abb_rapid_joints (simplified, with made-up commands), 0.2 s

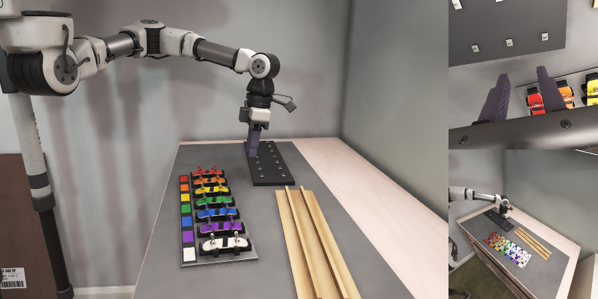R joints -62 101 101 105 77 83 -36, 696 96 86, -14 0 -99, -7 -100 0, 34. Torso joints 608. Base. Camera 500 -749 375, 13 94 -31, 99 -15 -2
MoveAbsJ [-62.0,100.6,100.8,104.5,77.1,83.5,-35.9], v10, fine, tool0;
g_MoveTo 34.5;
Set_torso [607.9];
Set_base [0.0,0.0,0.0];

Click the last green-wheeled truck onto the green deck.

MoveAbsJ [-63.0,100.0,101.9,94.9,76.7,86.2,-24.5], v400, fine, tool0;
Set_base [-0.1,-0.2,0.0];
